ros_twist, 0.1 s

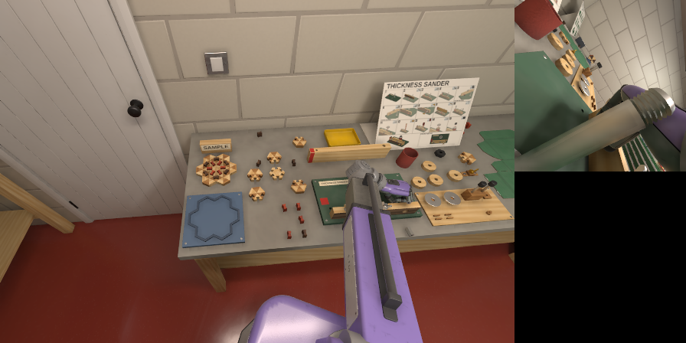R 630 -167 47, -19 -53 -83, 32 -83 46, 3, tips 16 33 121, 16 65 122, 6 37 86, -9 32 78, -18 32 70. Base. Camera 26 196 831, 57 20 -80, 33 -94 0

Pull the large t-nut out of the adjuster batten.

twist: {linear: {x: -0.010, y: -0.013, z: 0.004}, angular: {x: 1.26, y: 0.63, z: 0.00}}
gripper: {position: 0.000}
thumb: {thumb_x: 0.000, thumb_y: 0.000, thumb_z: 0.000}
index: {index_x: 0.000, index_y: 0.000, index_z: 0.000}
middle: {middle_x: 0.000, middle_y: 0.000, middle_z: 0.000}
ring: {ring_x: 0.000, ring_y: 0.000, ring_z: 0.000}
little: {little_x: 0.011, little_y: 0.000, little_z: -0.002}
cmd_vel: {linear: {x: 0.000, y: 0.000}, angular: {z: 0.00}}
